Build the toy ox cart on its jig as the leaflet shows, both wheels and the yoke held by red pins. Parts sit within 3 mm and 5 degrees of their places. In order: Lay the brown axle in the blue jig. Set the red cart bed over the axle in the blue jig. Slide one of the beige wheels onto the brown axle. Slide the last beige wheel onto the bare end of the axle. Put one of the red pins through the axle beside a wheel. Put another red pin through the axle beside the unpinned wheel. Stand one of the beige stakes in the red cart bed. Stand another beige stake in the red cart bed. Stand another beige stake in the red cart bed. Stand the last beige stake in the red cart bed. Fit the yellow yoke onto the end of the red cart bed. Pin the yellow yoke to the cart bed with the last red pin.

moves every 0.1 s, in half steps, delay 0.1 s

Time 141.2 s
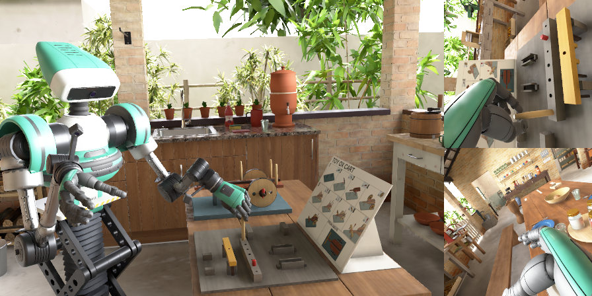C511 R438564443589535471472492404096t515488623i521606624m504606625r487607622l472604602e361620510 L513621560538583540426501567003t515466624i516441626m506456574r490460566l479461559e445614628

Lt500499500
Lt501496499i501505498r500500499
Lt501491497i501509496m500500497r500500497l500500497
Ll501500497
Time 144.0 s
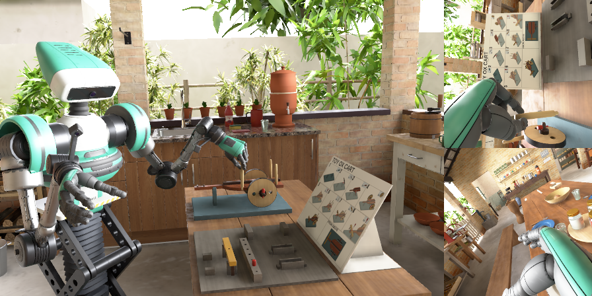C511 R438564443589535471472492404096t515488623i521606624m504606625r487607622l472604602e361620510 L516592630535584542422501563000t516465625i517444626m506455563r490457556l478458550e433609660

L513498616502496499500
L514504612e473506507
L511514591
L511526565502498499500
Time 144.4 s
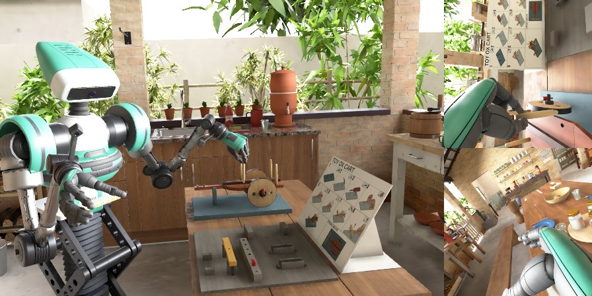C511 R438564443589535471472492404096t515488623i521606624m504606625r487607622l472604602e361620510 L519593652534583543421501561000t516465625i517444626m506455563r490457556l478458550e427610662

L507524536
L503514516
hold
hold
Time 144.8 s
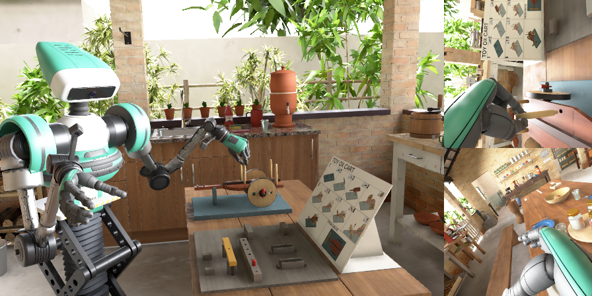C511 R438564443589535471472492404096t515488623i521606624m504606625r487607622l472604602e361620510 L520596657534583544421501561000t516465625i517444626m506455563r490457556l478458550e425611662

hold
L499504498
L498510496499500498500
L497514497
L497514499501500497500
